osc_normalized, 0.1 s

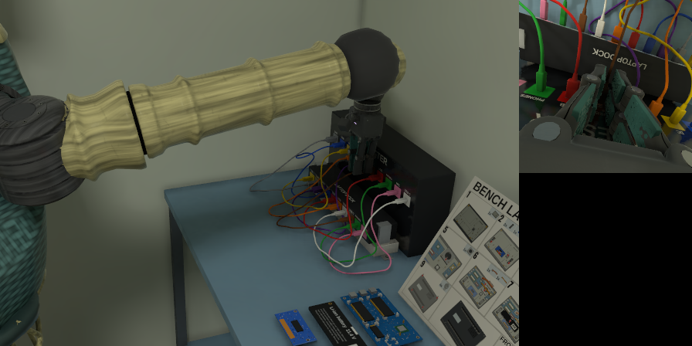R 897 -384 158, -1 1 -100, 61 79 0, 12. Base. Camera -471 -927 862, 76 47 -45, 53 -85 2

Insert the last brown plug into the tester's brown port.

[0.014, -0.010, 0.001, 0.000, 0.000, 0.000, 1.00, 0.000, 0.000, 0.000]
